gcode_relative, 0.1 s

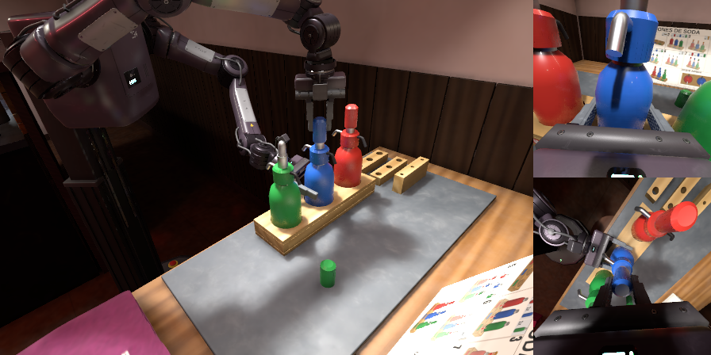R 616 -90 283, 0 0 -100, 100 -3 0, 32. L 622 -94 103, 84 -51 -21, -52 -85 0, 78. Base. Camera 582 -803 585, -13 84 -53, 99 10 -8

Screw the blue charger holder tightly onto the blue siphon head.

T1 G91 G1 X0.0 Y0.0 Z0.0 A0.0 B-0.1 C-11.4 S21.7
T2 G91 G1 X0.0 Y0.0 Z0.0 A0.0 B0.0 C0.0 S61.9
